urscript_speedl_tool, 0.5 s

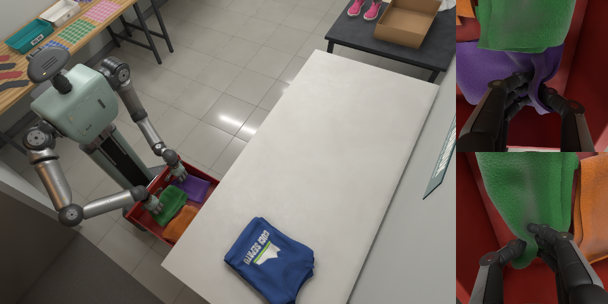R -623 1542 623, 5 100 3, 78 -2 -62, 8, tips 0 -16 144, 23 2 145, 0 10 146, -23 4 145. L -504 1544 809, -2 100 -5, -82 1 57, 11, tips 0 17 144, 23 -4 145, 0 -12 146, -23 -4 144. Base. Camera 2266, -12 84 53, 99 14 0

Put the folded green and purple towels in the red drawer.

speedl(in_tool([-0.002, -0.039, 0.035, 0.10, 0.01, 0.00]), a=5) # right
rq_move(254) # right
set_thumb([0.000, 0.000, 0.000]) # right
set_index([0.000, 0.000, 0.000]) # right
set_middle([0.000, 0.000, 0.000]) # right
set_ring([0.000, 0.000, 0.000]) # right
speedl(in_tool([-0.004, 0.037, 0.034, -0.09, 0.00, -0.01]), a=5) # left
rq_move(255) # left
set_thumb([0.000, 0.000, 0.000]) # left
set_index([0.000, 0.000, 0.000]) # left
set_middle([0.000, 0.000, 0.000]) # left
set_ring([0.000, 0.000, 0.000]) # left
set_base([0.000, 0.000, 0.000])
